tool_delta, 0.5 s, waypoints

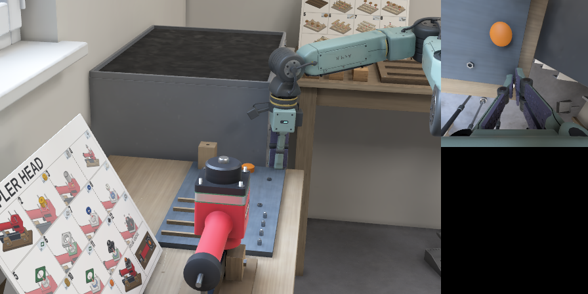R 157 611 1576, -2 100 5, -3 -5 100, 3. Base. Camera 628, 1 34 94, 100 -3 0

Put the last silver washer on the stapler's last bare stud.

R486498483498499502518 B500500500
